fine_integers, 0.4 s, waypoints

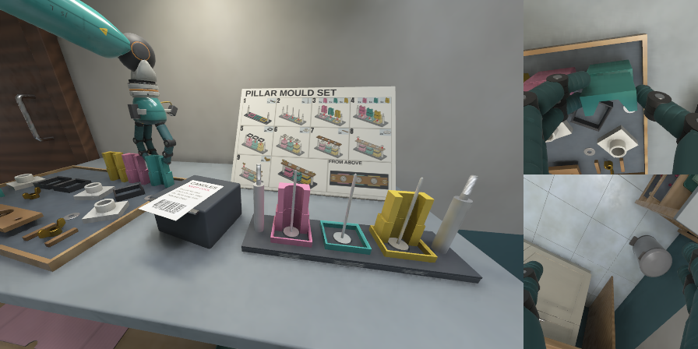R 331 -335 316, 0 0 -100, 42 91 0, 126, tips 0 -75 146, 12 74 147, -12 74 147. L 347 564 89, -1 1 -100, 26 -97 -1, 42, tips 0 30 145, 12 -27 146, -12 -32 147. Base. Head 40 22. Camera 179 60 221, 71 60 -37, 64 -76 0
33105,-33545,31646,6773,30670,14,12610,0,-7490,14558,1151,7364,14674,-1152,7364,14673,34749,56442,8936,-31080,-4113,73,4249,0,3048,14509,1151,-2670,14589,-1151,-3152,14693,0,0,0,6999,3823

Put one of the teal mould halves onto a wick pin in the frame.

33133,-33528,31640,6773,30668,15,12610,0,-7487,14560,1151,7360,14675,-1152,7360,14675,35148,55804,10550,-31086,-4109,73,2266,0,1748,14208,1152,-1871,14389,-1152,-1741,14360,-8,13,0,6992,3823
